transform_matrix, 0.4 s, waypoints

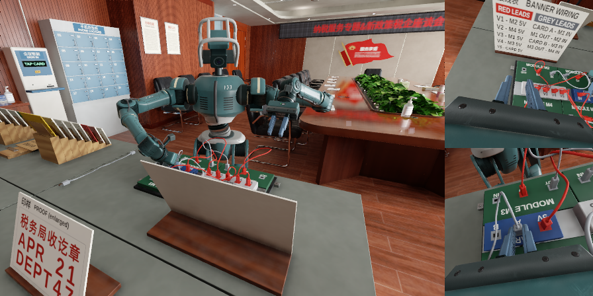R 389 -146 67, -68 24 -70, 33 94 0, 15. L 478 271 269, 66 -29 -69, -40 -92 0, 30. Base. Camera 1226 174 512, -92 -12 -38, -12 99 -1
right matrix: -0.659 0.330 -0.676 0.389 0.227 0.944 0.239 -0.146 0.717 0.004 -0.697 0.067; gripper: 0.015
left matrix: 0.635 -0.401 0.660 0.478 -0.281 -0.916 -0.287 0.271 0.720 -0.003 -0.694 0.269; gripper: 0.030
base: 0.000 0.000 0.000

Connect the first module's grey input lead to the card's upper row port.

right matrix: -0.665 0.333 -0.669 0.389 0.235 0.943 0.235 -0.146 0.709 -0.001 -0.705 0.053; gripper: 0.000
left matrix: 0.636 -0.401 0.659 0.480 -0.281 -0.916 -0.287 0.271 0.719 -0.003 -0.695 0.268
